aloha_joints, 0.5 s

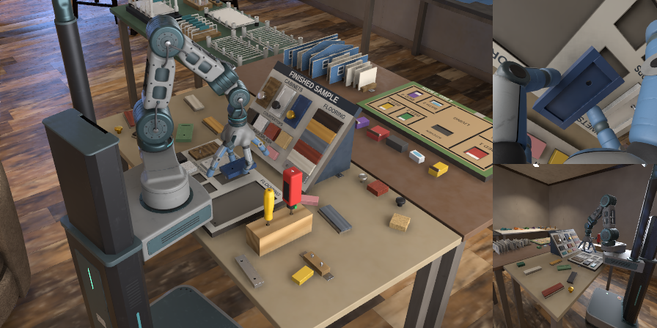R joints -61 90 5 138 0 37 -108, 367 15 74, 0 0 -100, 21 98 -1, 55, tips 0 -37 157, 110 0 149, 0 37 157, -109 0 149. Torso joints 575. Base. Camera -657 -1077 1137, 57 59 -58, 71 -70 -1
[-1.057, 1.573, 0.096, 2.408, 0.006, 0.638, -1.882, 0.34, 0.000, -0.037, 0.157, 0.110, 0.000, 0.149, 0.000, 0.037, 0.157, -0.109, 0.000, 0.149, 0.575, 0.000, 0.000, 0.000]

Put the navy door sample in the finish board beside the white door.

[-1.103, 1.552, 0.105, 2.459, -0.003, 0.578, -1.832, 0.25, 0.000, -0.034, 0.156, 0.109, 0.000, 0.149, 0.000, 0.032, 0.155, -0.109, 0.000, 0.149, 0.575, 0.000, 0.000, 0.000]
